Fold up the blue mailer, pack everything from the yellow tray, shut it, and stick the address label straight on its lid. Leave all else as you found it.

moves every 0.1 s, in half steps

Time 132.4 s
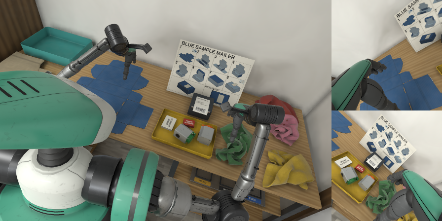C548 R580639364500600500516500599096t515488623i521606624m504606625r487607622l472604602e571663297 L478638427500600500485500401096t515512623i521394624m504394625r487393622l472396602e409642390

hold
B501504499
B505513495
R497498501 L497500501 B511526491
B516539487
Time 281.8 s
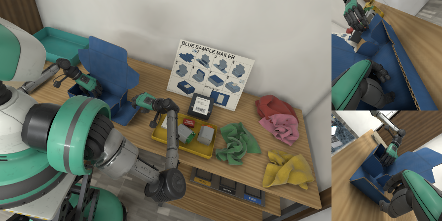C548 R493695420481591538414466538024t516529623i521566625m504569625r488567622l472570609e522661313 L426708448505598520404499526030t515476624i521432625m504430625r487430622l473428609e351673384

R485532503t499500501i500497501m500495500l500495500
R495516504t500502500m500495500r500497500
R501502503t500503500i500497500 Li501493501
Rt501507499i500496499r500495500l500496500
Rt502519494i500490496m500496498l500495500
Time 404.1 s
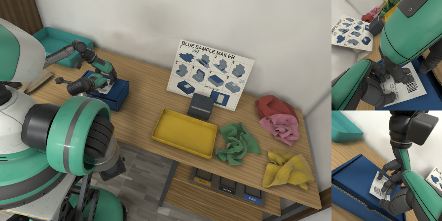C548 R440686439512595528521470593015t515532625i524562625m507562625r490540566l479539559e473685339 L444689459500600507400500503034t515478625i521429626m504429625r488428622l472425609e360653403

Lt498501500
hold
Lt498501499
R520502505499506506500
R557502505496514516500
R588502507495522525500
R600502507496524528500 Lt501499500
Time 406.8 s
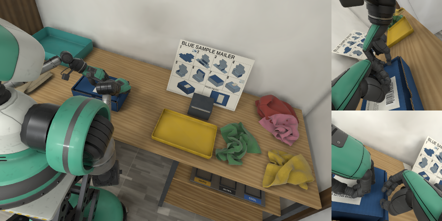C548 R464689440493597525547481586014t514533624i524562625m506561625r490540566l479539559e470686332 L442690443520598507402520503000t517449616i521441623m504442622r488435622l472433609e346664394

L509506521t498522509
L512504532
L514502545t499510502
Rt497497500m500504502 L514504556t498508501
L515504562t497508501
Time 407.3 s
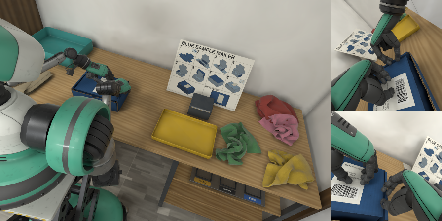C548 R465689440493597525547481586013t513533624i524562625m507561625r490540566l479539559e470686332 L445689453521598506402521503018t517468624i521435626m504436626r488435622l472433609e352661397

Rt498496501m499504503 L516506565
L515506566t496506501
L516506565t496506501
R508498498t499494501i500501500m500506503e491502504 L508486551
R517460494e476500518 L494452527502498501500t495506501
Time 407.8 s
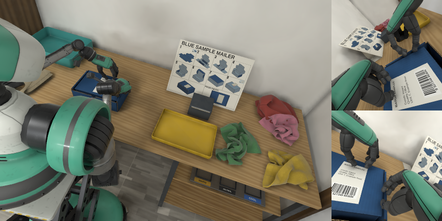C548 R465689440493597524547482586015t513532624i524562625m506562626r490540566l479539559e470687332 L448688465520598506402520503022t515473624i521435626m504436626r488435622l472433609e363653403

R536428486497500501500t500492501i500503500m500507502e453496526 L467430506504496500500t498503501i500499500m500499500r500499500l500499500
R556416470t501497500m500501498e431490525 L432436491506494501500t501498500
R572428458t502498500i500504501m500501498e417486524 L405460485506492501500i500498500m500498500r500498500l500498500
R579436455499502497500t502500499i500503500m500500498e423482534 L398470485503492502500t502498499
R560452468499504497500e455484534 L401476487503492502500t501501500i500498500m500498500r500498500l500498500
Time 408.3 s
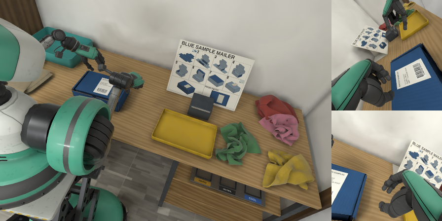C548 R481670432493597524548482586027t514526624i524567625m506568625r490540566l479539559e454684339 L429674464519597512402519498025t514473624i521433626m504433626r488433622l472431609e346654402

R531476483t501501500e485492522 L403476488503492502500t501501500
R509492496e500498507 L401476487503492502500t500502500i500498500m500498500r500498500l500498500
L399474488505492503500
L398474485505492503500t500502500i500498500m500498500r500498500l500498500
L400476486503492502500
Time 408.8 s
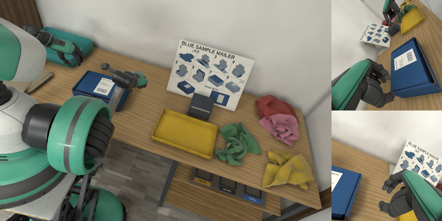C548 R483668431493597524548482586026t515527625i524567625m506568625r490540566l479539559e452683341 L404667461516597518402518492030t515476624i521431626m504431626r488430622l472428609e326654394

L421482489501494503500e441484471
L459492495501496503500
hold
hold
hold
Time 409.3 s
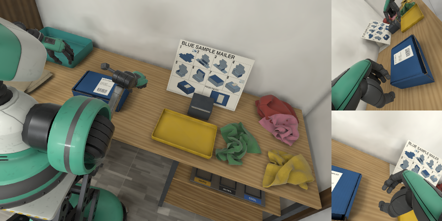C548 R483668431494597523548482586026t515527625i524567625m506568625r490540566l479539559e452683341 L396666460515597519402517489031t515476625i521430626m504430626r488430622l472428609e318652390

hold
hold
hold
L500500500
hold
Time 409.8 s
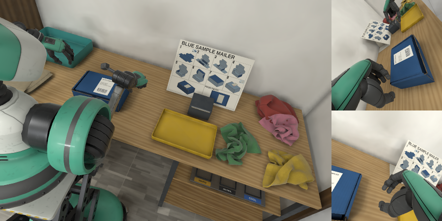C548 R483668431494597523548482586026t515527625i524567625m506568625r490540566l479539559e452683341 L396666460515597519402517489031t515476625i521430626m504430626r488430622l472428609e318652390

hold
hold
hold
hold
hold
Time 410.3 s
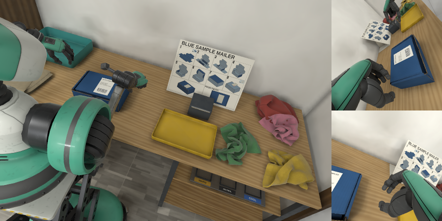C548 R483668431494597523548482586026t515527625i524567625m506568625r490540566l479539559e452683341 L396666460515597519402517489031t515476625i521430626m504430626r488430622l472428609e318652390

done
